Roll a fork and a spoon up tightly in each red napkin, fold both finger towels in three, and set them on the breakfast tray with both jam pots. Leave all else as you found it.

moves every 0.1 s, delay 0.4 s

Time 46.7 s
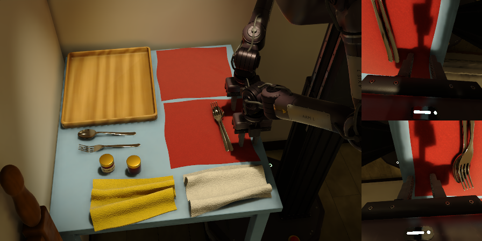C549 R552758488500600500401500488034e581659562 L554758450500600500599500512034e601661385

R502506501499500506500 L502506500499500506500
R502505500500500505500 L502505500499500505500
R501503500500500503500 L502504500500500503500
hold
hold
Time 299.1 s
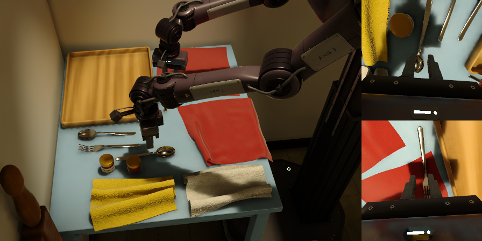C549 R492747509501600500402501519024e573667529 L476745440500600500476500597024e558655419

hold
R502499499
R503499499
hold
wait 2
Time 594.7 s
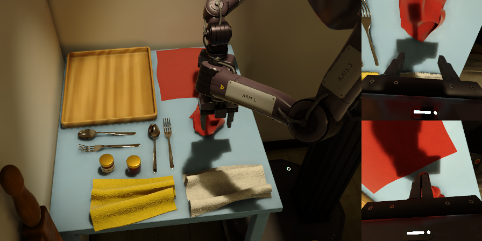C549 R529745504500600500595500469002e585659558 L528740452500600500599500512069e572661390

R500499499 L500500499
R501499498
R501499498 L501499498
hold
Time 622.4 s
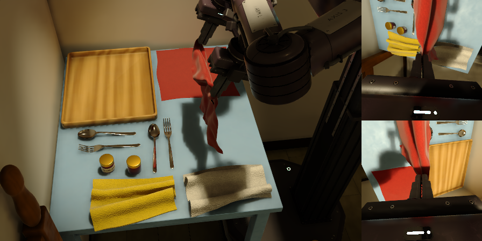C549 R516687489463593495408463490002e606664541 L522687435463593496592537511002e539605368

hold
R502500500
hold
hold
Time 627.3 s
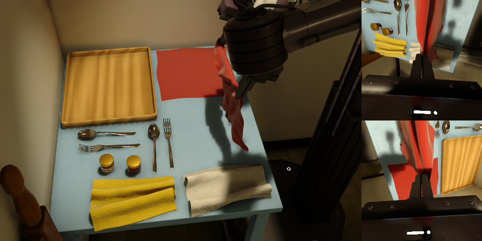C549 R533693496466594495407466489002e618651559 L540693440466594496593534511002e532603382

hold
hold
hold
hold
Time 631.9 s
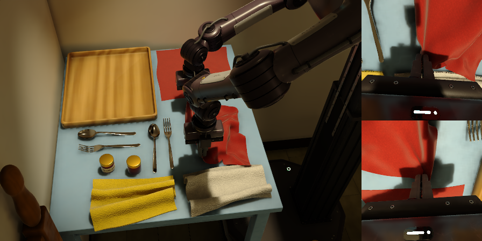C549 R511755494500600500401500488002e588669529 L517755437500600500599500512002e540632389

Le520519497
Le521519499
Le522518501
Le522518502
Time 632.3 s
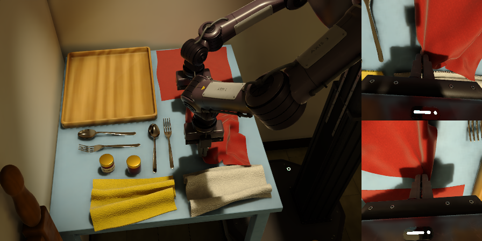C549 R511755494500600500401500488002e588669529 L517755437500600500599500512002e548641384

Le522517504
Le522516506
Le522515507
Le522515508
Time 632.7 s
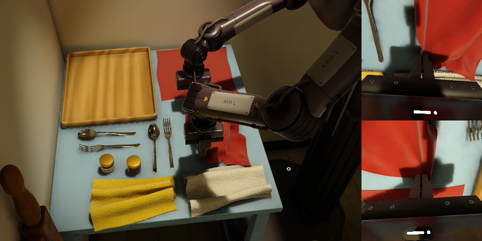C549 R511755494500600500401500488002e588669529 L517755437500600500599500512002e557650383

Le522514510
Le522513511
Le521512512
Le521511513
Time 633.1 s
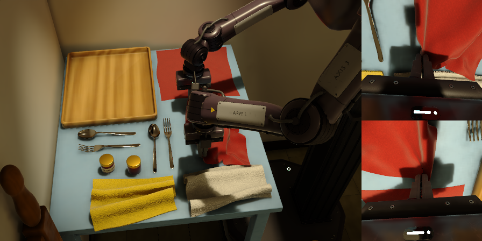C549 R511755494500600500401500488002e588669529 L517755437500600500599500512002e568657385

Le518508512
hold
hold
hold
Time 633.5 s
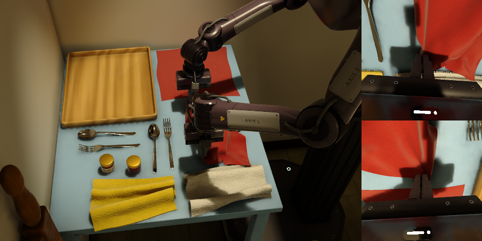C549 R511755494500600500401500488002e588669529 L517755437500600500599500512002e577663390

hold
Le507503506
R501499500 Le514506511
Le515506513
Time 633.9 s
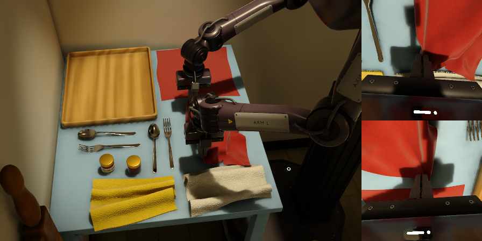C549 R511755494500600500401500488002e587669529 L517755437500600500599500512002e582665393

Le513505512
R501498500 L501499500e512504512
R504492500 L504492499e513502507
R507483501 L507483500
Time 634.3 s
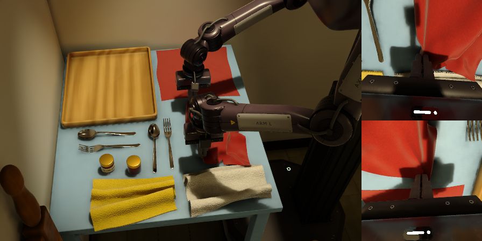C549 R511755493500600500401500488002e587669529 L517755437500600500599500512002e586666395

R512473502 L512473500500500501500
R515465503500500501500 L515465500500500502500
R515461503500500502500 L516461500499500502500
R515459502500500503500 L515460501499500502500
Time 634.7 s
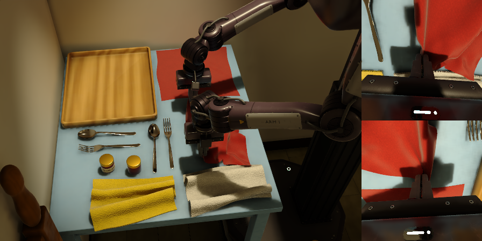C549 R511754494500600500401500488002e589669529 L518754437500600500599500512002e592668400

R514459502499500504500 L514459502499500504500
R513459502499500506500 L513458501499500506500
R513458502500500507500 L513458501499500507500
R512458502500500508500 L512458501499500508500
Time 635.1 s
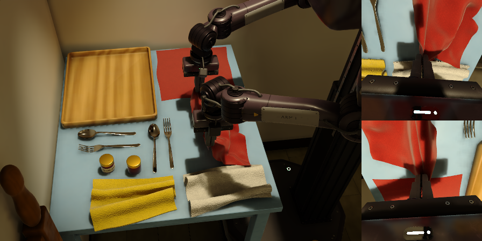C549 R517740495498600499401498488002e599668530 L523740437497600500599503512002e603669400

R510458501499500509500 L510458501499500509500
R509458501499500509500 L508457501499500509500
R507458500499500509500 L507458501499500509500
R505459500499500509500 L505460501499500509500
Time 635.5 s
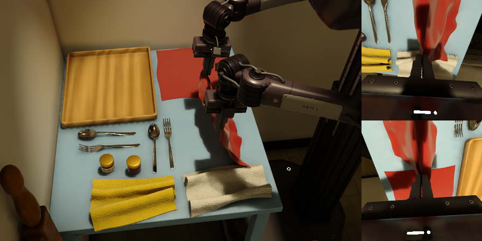C549 R522724495490600498401490488002e610665532 L528724438490600499599510511002e613668399

R504466501499500508500 L504467500499500508500
R503475501499500506500e503493517 L503475500499500506500
R501486500499500504500e500496512 L502486500e497499491
L501495500500500501500e497499494
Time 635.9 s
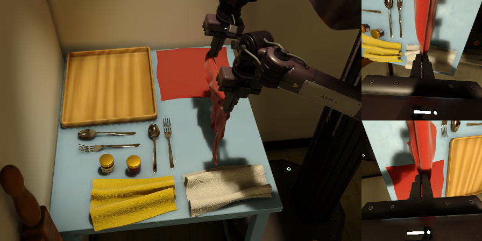C549 R526705496477597497403477489002e618661539 L532705438477597498597523511002e619666394

L500499500500500501500e499500498
hold
hold
R502499500
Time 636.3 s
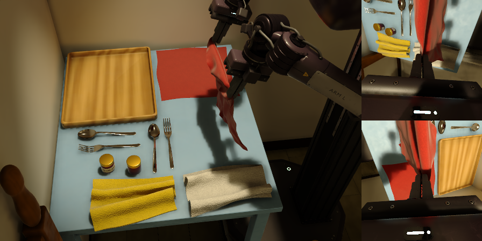C549 R527692496466594495407466489002e619658545 L534692438467594496594533511002e618665389

hold
hold
hold
hold
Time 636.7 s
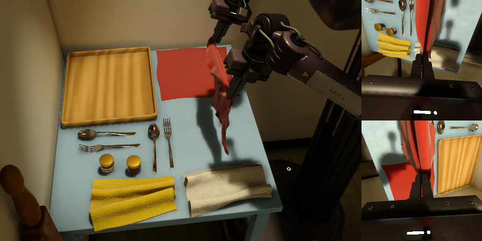C549 R527692496466594495407466489002e619658545 L533691438466594496593534511002e618665388

hold
hold
hold
hold
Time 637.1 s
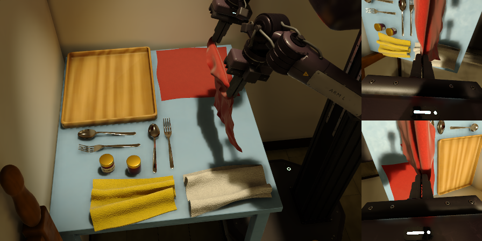C549 R527691496466594495407466489002e619658546 L533691438466594496593534511002e618665388

hold
hold
hold
hold
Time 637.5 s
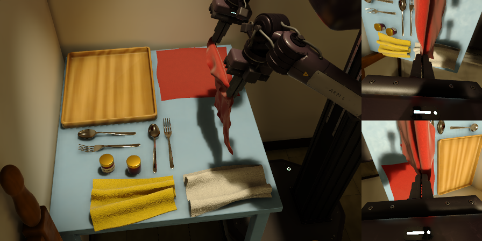C549 R527691496466594495407466489002e619658546 L533691438466594496593534511002e618665388

hold
hold
hold
hold
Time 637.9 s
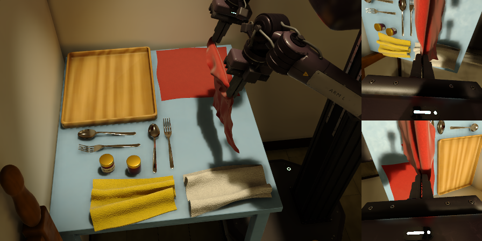C549 R527691496466594495407466489002e619658546 L533691438466594496593534511002e618665388

hold
hold
hold
hold
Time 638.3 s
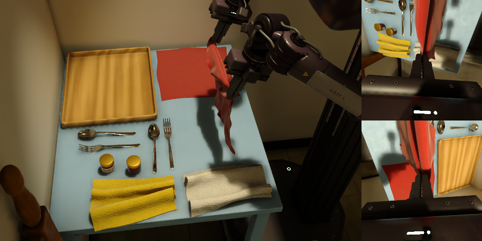C549 R527691496466594495407466489002e619658546 L533691438466594496593534511002e618665388

hold
hold
hold
hold
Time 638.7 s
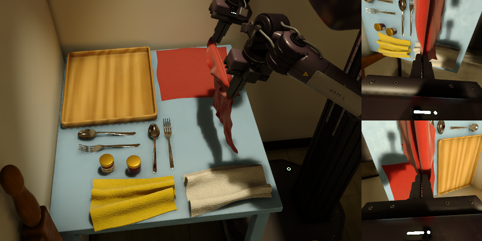C549 R527691496466594495407466489002e619658546 L533691438466594496593534511002e618665388

hold
hold
hold
hold
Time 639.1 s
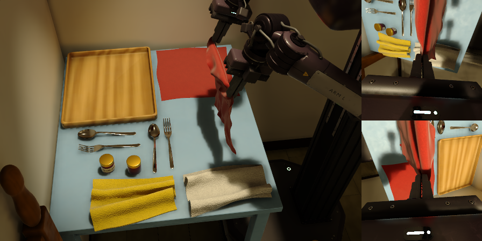C549 R527691496466594495407466489002e619658546 L533691438466594496593534511002e618665388

B496500500
B485500500
B470500500
B457500500
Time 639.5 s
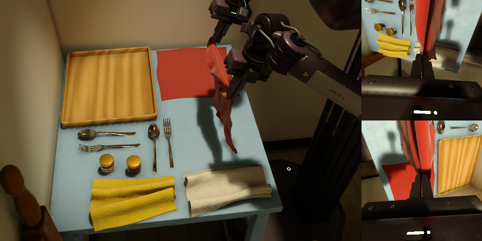C549 R527691496466594495407466489002e619658546 L533691438466594496593534511002e618665388

B449500500
B446500500
B448500500
B456500500
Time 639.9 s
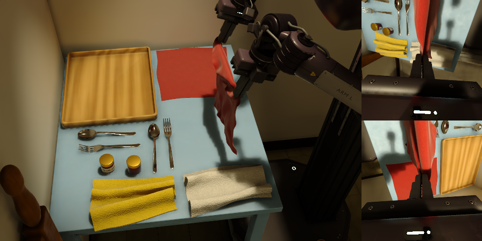C549 R534692497467594495406466489002e626657547 L541692439467594496594533511002e624665389

L495501499 B469500500
B485500500
hold
hold
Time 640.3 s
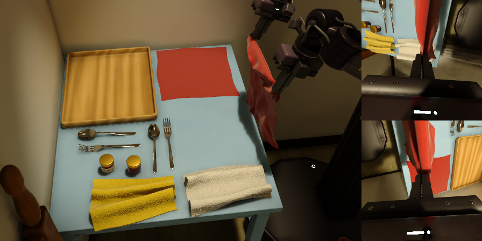C549 R557691500466594495407465489002e649657550 L564691442466594496593535511002e647665392

hold
hold
hold
hold
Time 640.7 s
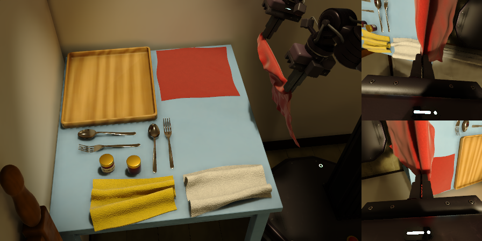C549 R565691501466594495407466489002e657658550 L571691443466594496593534511002e655665393

hold
hold
hold
hold
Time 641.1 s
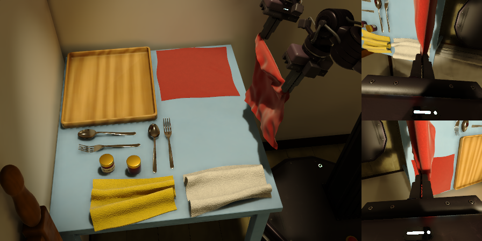C549 R564691501466594495407466489002e657658550 L571691443466594496593534511002e655665393

hold
R509507500501500498500 L509507501500500498500
R515516500501500496500 L515516501500500496500
R514525501501500494500 L515525501501500494500
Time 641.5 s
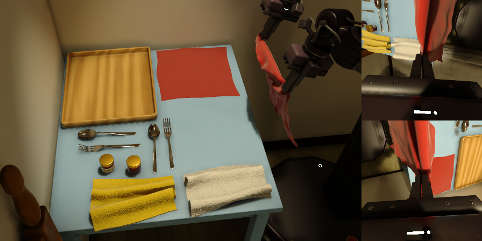C549 R564692501466594495407466489002e657658550 L571691443466594496593534511002e655665393

R510533501501500492500 L511533501501500493500
R506539500501500492500 L506539500501500492500
R503541499501500492500 L502542500501500492500
R501542500501500492500 L502543500501500492500
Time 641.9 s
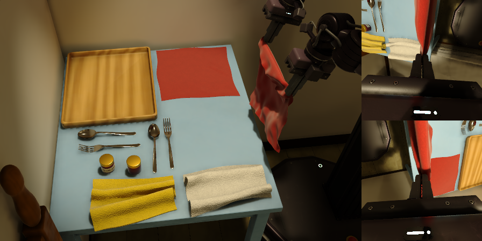C549 R567695501469595496406469489002e657657553 L574695443469595496594531511002e657664392

R501542500501500493500 L501542500501500493500
R501542500501500493500 L501541500501500493500
R501541501501500493500 L501541500501500493500
R499540500501500494500 L499540500501500494500
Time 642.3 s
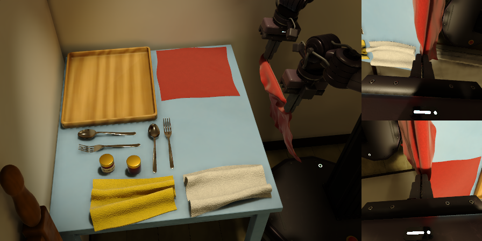C549 R570714501483598498402483488002e656658549 L576714444482598498598518511002e658664393

R499537500501500495500 L499538500501500494500
R499530500500500495500 L498531500501500495500
R499522500500500497500 L499521499500500497500
R500511500500500499500 L501510499500500499500
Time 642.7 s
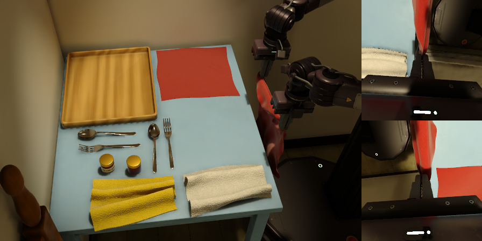C549 R570733501494600499401494488002e651662544 L576733443493600499599507511002e653666396

L501503500
hold
hold
hold
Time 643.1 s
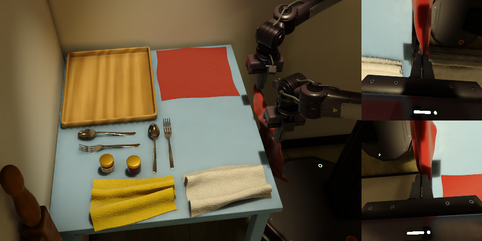C549 R569745501500600500401500488002e645665542 L575745443500600500599500511002e648667398

hold
hold
hold
hold
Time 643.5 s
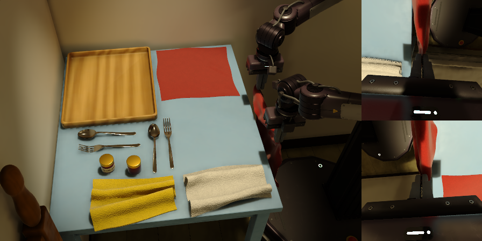C549 R569745501500600500401500488002e644665542 L575745443500600500599500511002e647667398

hold
hold
hold
hold
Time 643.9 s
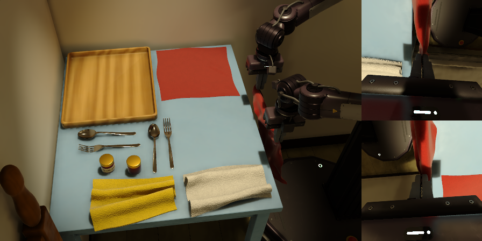C549 R569745501500600500401500488002e644665542 L575745443500600500599500511002e647667398

hold
hold
hold
hold
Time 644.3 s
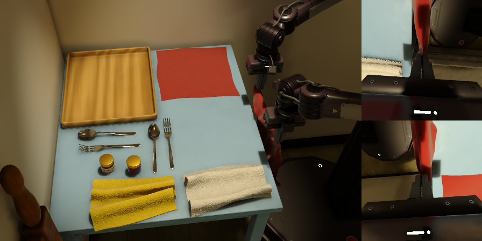C549 R569745501500600500401500488002e644665542 L575745443500600500599500511002e647667398

hold
hold
hold
hold
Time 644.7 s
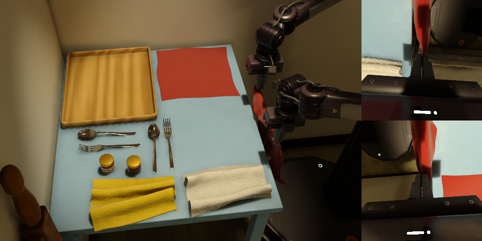C549 R569745501500600500401500488002e644665542 L575745443500600500599500511002e647667398

hold
hold
hold
hold
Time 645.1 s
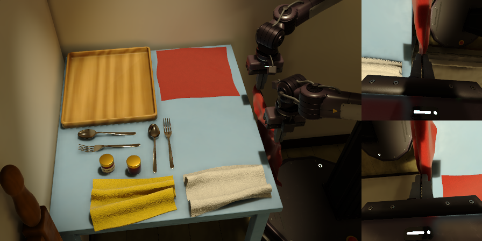C549 R569745501500600500401500488002e644665542 L575745443500600500599500511002e647667398

hold
hold
R496500501500500502500 L496499501500500502500
R491500502500500504500 L491499501499500504500
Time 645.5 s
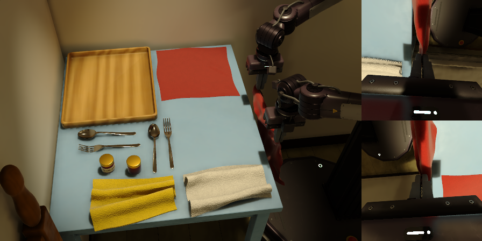C549 R569745501500600500401500488002e644665542 L575745443500600500599500511002e647667398

R489499503499500506500 L488500501499500506500
R490499503499500506500 L489500502500500506500
R495500501
L500499500
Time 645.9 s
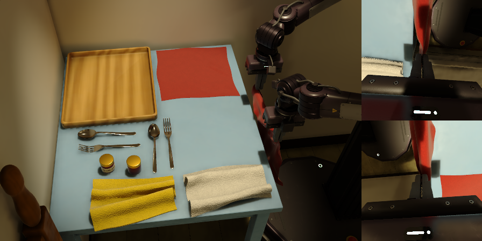C549 R567745501498600500401498488002e644665542 L574745444498600500599502511002e647667397

R501499500
hold
hold
B503500500
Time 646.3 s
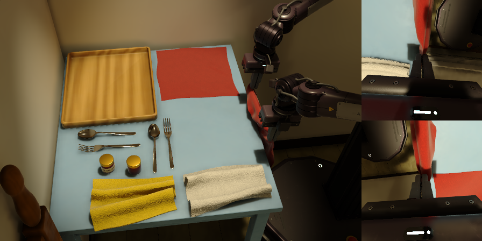C549 R564745502492600499401492488002e642664546 L570745444492600499599508511002e643666393

B513500500
B525500500
B536500500
B543500500
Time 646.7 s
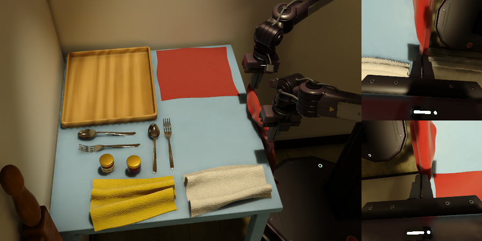C549 R564745502492600499401492488002e642664546 L570745444492600499599508511002e643666393

B547500500
B547500501
R502499500 B544500501
B537500500
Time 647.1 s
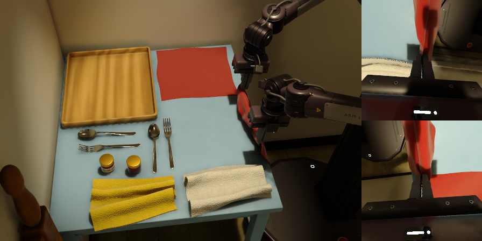C549 R552745501491600499401491488002e632664545 L559745443491600499599509511002e633667392

B527500500
B515500500
hold
L503499500499500501500
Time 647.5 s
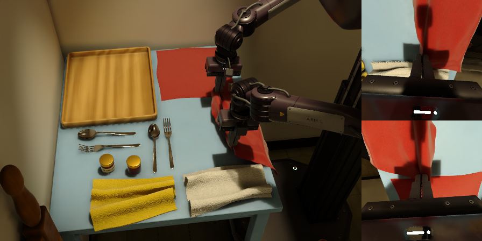C549 R531745498492600499401492488002e612664542 L538745440492600499599508512002e613667389

hold
hold
hold
hold
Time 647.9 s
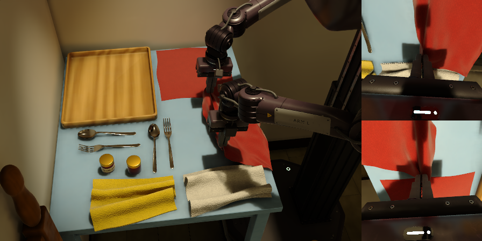C549 R526745497492600499401492488002e605664542 L533745440492600499599508512002e606666388

hold
hold
hold
hold
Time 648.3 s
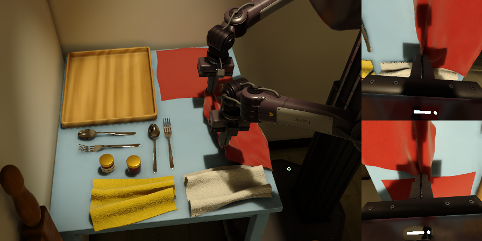C549 R526745497492600499401492488002e605664542 L533745440491600499599509512002e605666388

R500500500 L500500500
R496501499500500503500 L496501500500500503500
R491502499499500506500 L491502499499500505500
R487503499499500508500 L487503498499500508500
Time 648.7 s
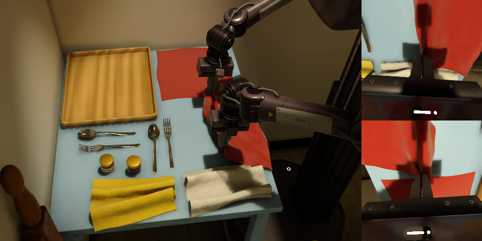C549 R526745497492600499401491488002e605664542 L533745440491600499599509511002e605666388

R486504498499500509500 L486504499499500509500
R488503499499500509500 L488504498500500509500
R490502499499500507500 L491502499500500507500
R495501500500500504500 L496500499500500504500
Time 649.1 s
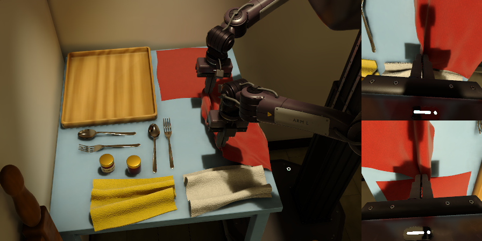C549 R523746497486599498402486488002e603664544 L530746440486599498598514511002e603666386

R500500500500500502500
L501500500
L501500500
hold
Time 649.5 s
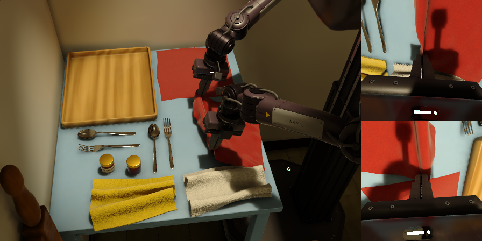C549 R518748497476597497404476489002e599663550 L525748439475597497596525511002e597663379

hold
hold
hold
hold
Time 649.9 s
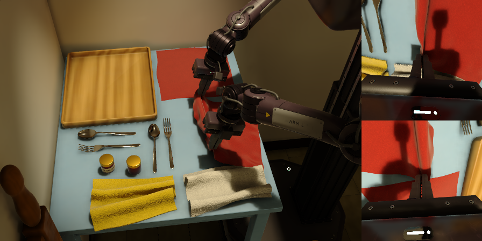C549 R518748497474597497404474489002e598662551 L525748439474597497596526511002e597663379

R497503499 L499503501
R492506498500500499500 L497507502500500499500
R488509497500500498500 L495510502500500498500
R486512497500500497500 L494511503500500497500
R486512498501500496500 L494511502500500496500
R488510498501500496500 L495511502501500496500
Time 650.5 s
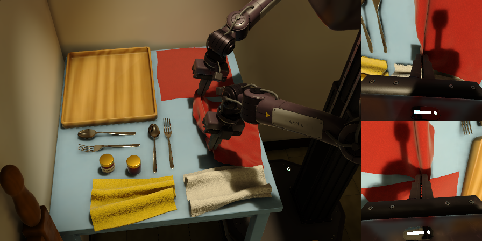C549 R517748496474597497404474489002e598663550 L524748439474597497596526511002e596663379

R490509499501500494500 L496510501501500494500
R491509499501500492500 L497509501501500492500
R493508499501500491500 L498507501501500491500
R494506499501500491500 L499506501501500491500
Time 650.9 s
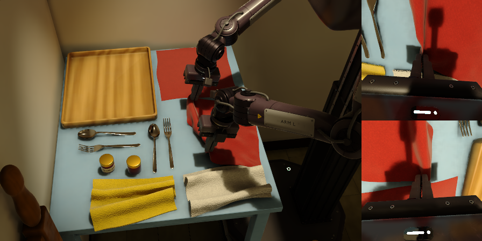C549 R511753495479598498403479488002e592666544 L522753440479598497597521511002e594665385

R496504499501500492500 L499505500501500492500
R499504499501500493500 L500503500501500493500
R500501500501501496500
hold
